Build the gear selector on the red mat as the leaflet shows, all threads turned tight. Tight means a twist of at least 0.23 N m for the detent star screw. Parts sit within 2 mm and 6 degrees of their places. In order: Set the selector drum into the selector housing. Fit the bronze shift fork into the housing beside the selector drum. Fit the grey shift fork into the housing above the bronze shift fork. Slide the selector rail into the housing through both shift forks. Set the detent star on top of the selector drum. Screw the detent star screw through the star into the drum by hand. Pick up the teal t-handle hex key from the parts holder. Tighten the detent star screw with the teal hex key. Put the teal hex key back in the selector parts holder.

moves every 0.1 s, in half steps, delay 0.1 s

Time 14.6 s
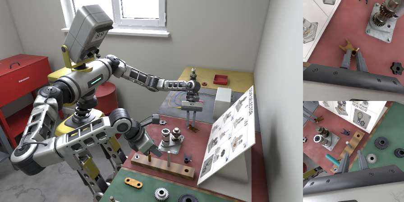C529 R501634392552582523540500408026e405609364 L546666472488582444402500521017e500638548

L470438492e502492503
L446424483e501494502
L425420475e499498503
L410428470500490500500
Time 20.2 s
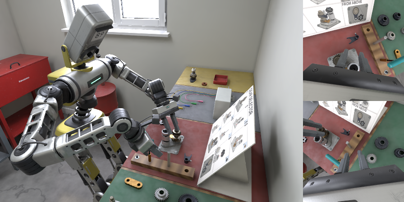C529 R501634392552582523540500408026e404609364 L521645429536582456423500436032e499634517

L531558439500466500500e495458445
L527556459499478498500e494470462
L520548474497488499500e493488476
L513534487e497496488
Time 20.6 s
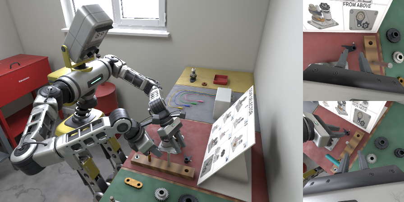C529 R501634392552582523540500408026e404609364 L528656415546582467441500419032e497625504

L508520493e500498496
L503508498500500500500
hold
hold
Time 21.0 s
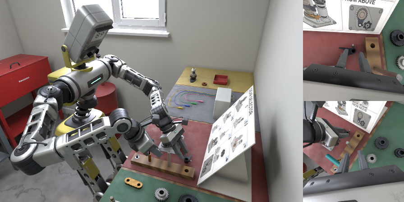C529 R501634392552582523540500408026e404609364 L529661413547582467443500418032e497625503

hold
L503508498
L507512496
L510518494
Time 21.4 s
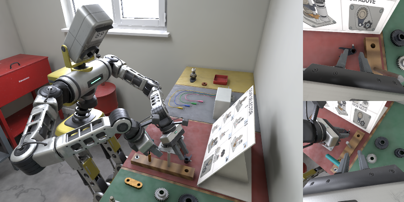C529 R501634392552582523540500408026e404609364 L530662413547582467443500418032e497625502

L509518492
L508516493
L506512494
hold
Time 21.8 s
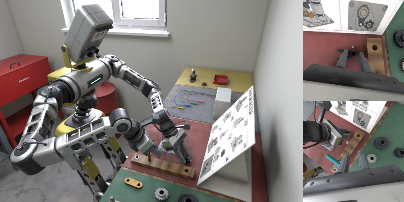C529 R501634392552582523540500408026e404609364 L532666411547582467443500418032e495625501

L502502499
hold
hold
L500498500500500500468
hold
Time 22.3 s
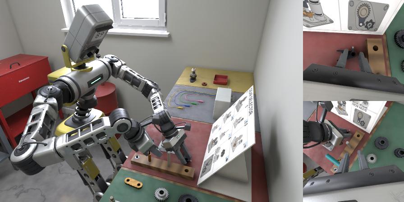C529 R501634392552582523540500408026e404609364 L532666411547582467443500418028e495625500

L500500500
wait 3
L500490500
L499478503
L497462507500506500500
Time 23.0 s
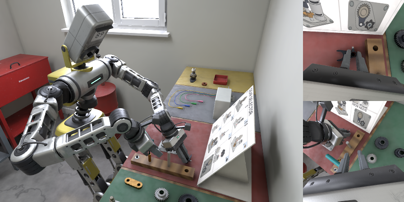C529 R501634392552582523540500408026e404609364 L532666411547582467443500418017e495625500

L492452514500516500500
L484444524500532500500
L477444535500546500500
L469446546500558500500
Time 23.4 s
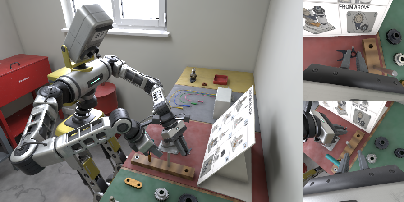C529 R501634392552582523540500408026e404609364 L530656414542582462433500426017e500623506

L465450554500566500500
L460456561501568502500
L456462566501570502500
L455468569500570500500
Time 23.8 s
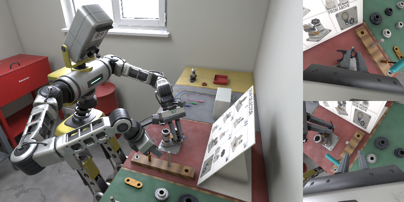C529 R501634392552582523540500408026e404609365 L523645426521582447407500463017e506621524

L454476572500570500500
L455486573501570502500
L456494571501568502500
L461506563501564502500
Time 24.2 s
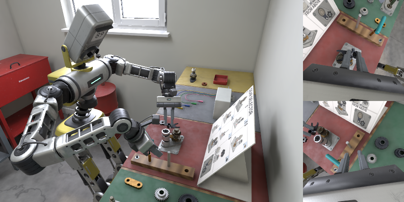C529 R501634392552582523540500408026e404609364 L513640441492582443401500514017e508620539

L469520553501558502500
L479536536501546502500
L489544516498530501500
L495538503500516500500
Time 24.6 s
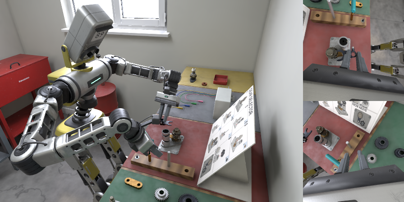C529 R501634392552582523540500408026e404609364 L507643453469582452416500554017e507622545

L501526497
L502512496
L501504497500500500500
hold
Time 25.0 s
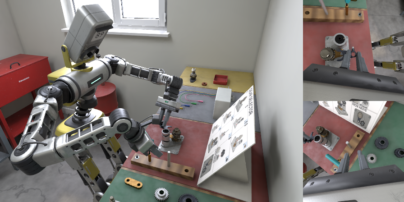C529 R501634392552582523540500408026e404609365 L506649453466582454420500560017e506625544

hold
L506502494
L509504488
L512504486
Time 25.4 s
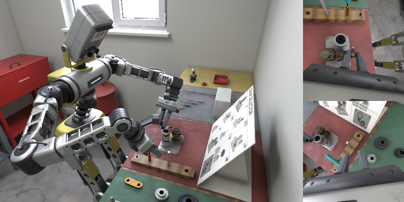C529 R501634392552582523540500408026e404609364 L507650452466582454420500560017e506625544

L513504490
L509504495
L505504497
L505502497
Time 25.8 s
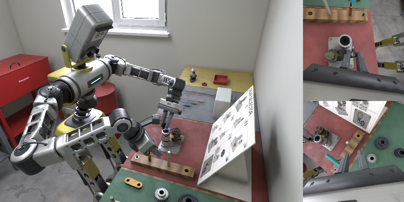C529 R501634392552582523540500408026e404609364 L509651450466582454420500560017e506625541

L506502499
L508500498
L511500496
L513500495
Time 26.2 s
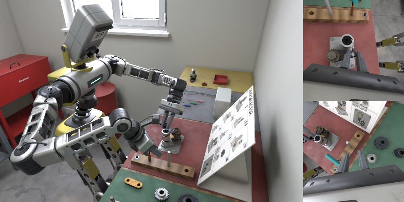C529 R501634392552582523540500408026e404609364 L511651449466582454420500560017e507625540

L515500494
L513500495
L511500496
hold
